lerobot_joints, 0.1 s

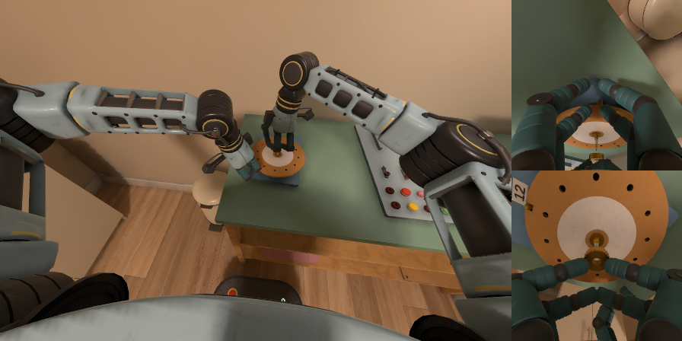R joints 88 16 -79 74 94 -93 -145, 510 -5 80, -8 18 -98, -92 -40 0, 13, tips 19 -14 108, 19 15 108, -19 5 108, -19 -6 108. L joints 106 41 -104 119 -89 68 121, 432 67 57, 19 -20 -96, 73 68 0, 9, tips 18 10 132, 19 -15 131, -19 -13 131, -19 11 131. Torso joints 568. Base. Camera 128 8 460, 60 6 -80, 11 -99 0
{"right_j1.pos": 87.8, "right_j2.pos": 15.6, "right_j3.pos": -79.1, "right_j4.pos": 73.9, "right_j5.pos": 94.5, "right_j6.pos": -93.0, "right_j7.pos": -145.0, "right_grip.pos": 12, "right_thumb_x.pos": 18.5, "right_thumb_y.pos": -14.4, "right_thumb_z.pos": 108.3, "right_index_x.pos": 18.6, "right_index_y.pos": 14.7, "right_index_z.pos": 107.9, "right_middle_x.pos": -18.6, "right_middle_y.pos": 5.4, "right_middle_z.pos": 108.1, "right_ring_x.pos": -18.6, "right_ring_y.pos": -5.6, "right_ring_z.pos": 108.1, "left_j1.pos": 106.3, "left_j2.pos": 41.2, "left_j3.pos": -104.2, "left_j4.pos": 119.2, "left_j5.pos": -89.2, "left_j6.pos": 67.5, "left_j7.pos": 121.2, "left_grip.pos": 8, "left_thumb_x.pos": 18.5, "left_thumb_y.pos": 9.6, "left_thumb_z.pos": 131.6, "left_index_x.pos": 18.6, "left_index_y.pos": -15.3, "left_index_z.pos": 131.4, "left_middle_x.pos": -18.6, "left_middle_y.pos": -13.5, "left_middle_z.pos": 131.4, "left_ring_x.pos": -18.6, "left_ring_y.pos": 11.2, "left_ring_z.pos": 131.4, "t1.pos": 567.8, "forward.pos": 0.0, "left.pos": 0.0, "turn_left.pos": 0.0}

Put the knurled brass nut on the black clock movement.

{"right_j1.pos": 87.8, "right_j2.pos": 15.8, "right_j3.pos": -79.1, "right_j4.pos": 74.2, "right_j5.pos": 94.5, "right_j6.pos": -92.9, "right_j7.pos": -144.9, "right_grip.pos": 0, "right_thumb_x.pos": 18.5, "right_thumb_y.pos": -9.8, "right_thumb_z.pos": 105.2, "right_index_x.pos": 18.6, "right_index_y.pos": 8.1, "right_index_z.pos": 103.8, "right_middle_x.pos": -18.6, "right_middle_y.pos": -1.5, "right_middle_z.pos": 103.3, "right_ring_x.pos": -18.6, "right_ring_y.pos": 1.4, "right_ring_z.pos": 103.3, "left_j1.pos": 106.2, "left_j2.pos": 41.2, "left_j3.pos": -104.3, "left_j4.pos": 119.3, "left_j5.pos": -89.3, "left_j6.pos": 67.4, "left_j7.pos": 121.3, "left_grip.pos": 0, "left_thumb_x.pos": 18.5, "left_thumb_y.pos": 4.6, "left_thumb_z.pos": 131.6, "left_index_x.pos": 18.6, "left_index_y.pos": -9.3, "left_index_z.pos": 131.4, "left_middle_x.pos": -18.6, "left_middle_y.pos": -7.5, "left_middle_z.pos": 131.4, "left_ring_x.pos": -18.6, "left_ring_y.pos": 5.2, "left_ring_z.pos": 131.4, "t1.pos": 567.8, "forward.pos": 0.2, "left.pos": 0.2, "turn_left.pos": 0.0}
